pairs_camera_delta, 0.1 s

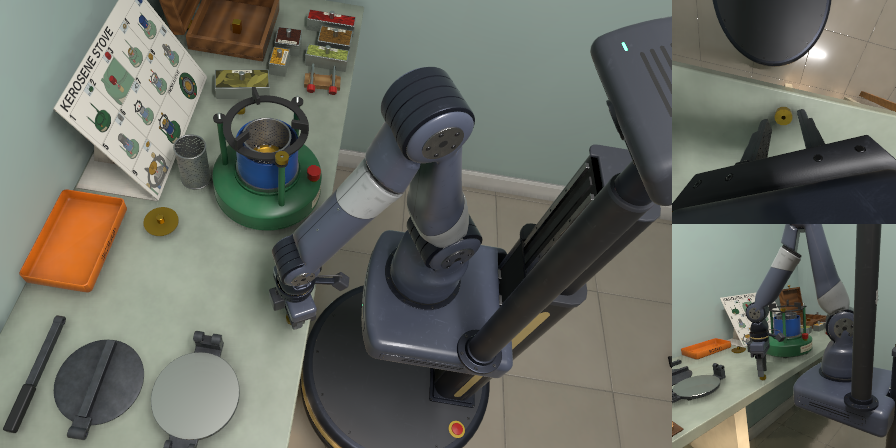R -86 179 1065, -9 54 84, 37 80 -47, 40. Base. Camera 1035, 9 -54 -84

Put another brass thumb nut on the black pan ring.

position x=-1 y=+8 z=+13 rotation rx=-0.4 ry=+0.1 rz=-0.1 grip=-4
